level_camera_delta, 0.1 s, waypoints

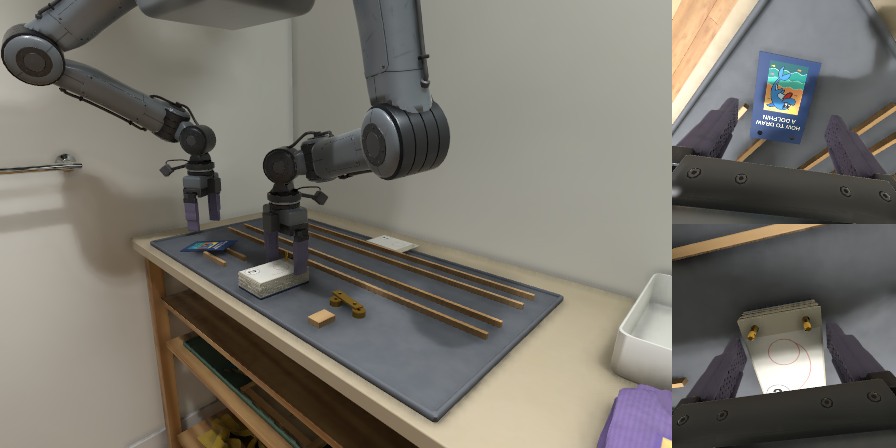R -103 321 806, 0 100 0, 70 0 -71, 87. L -338 291 1008, 0 100 0, 22 0 98, 94. Base. Camera 372, 0 28 96, 100 -1 0

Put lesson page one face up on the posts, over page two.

R500485500500501500500 L500499501500500500500 B500500500
